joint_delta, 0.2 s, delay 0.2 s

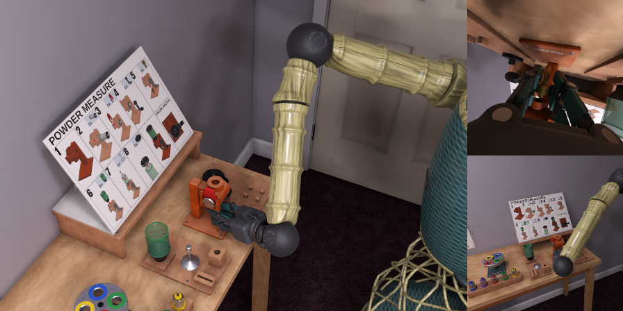R joints 112 -10 56 102 61 102 -37, 713 164 53, 79 -48 -38, 52 85 1, 25. Torso joints 549. Base. Camera 415 1183 1320, 18 -69 -70, -97 -25 0

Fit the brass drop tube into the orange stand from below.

R505502503502502500497486 B500500500
